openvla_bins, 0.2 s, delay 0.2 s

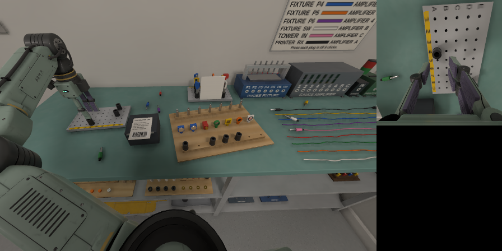R -420 -61 581, 0 71 70, -7 -70 71, 38. Base. Camera 451, 0 -71 -70

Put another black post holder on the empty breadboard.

160 108 127 128 140 140 81 128 128 128
